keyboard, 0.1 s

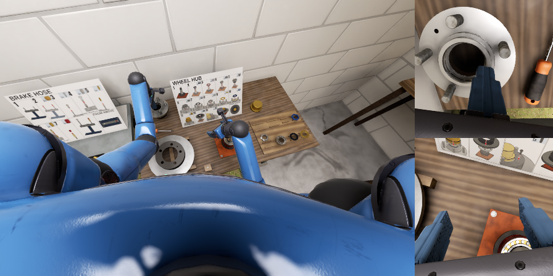R 47 667 347, -34 82 45, 76 -4 65, 86. L -330 707 520, -1 100 7, -1 7 -100, 0. Base. Camera 817, 0 92 40, 100 0 0

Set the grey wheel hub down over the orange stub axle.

L> a1 f3 w9 k1 e4
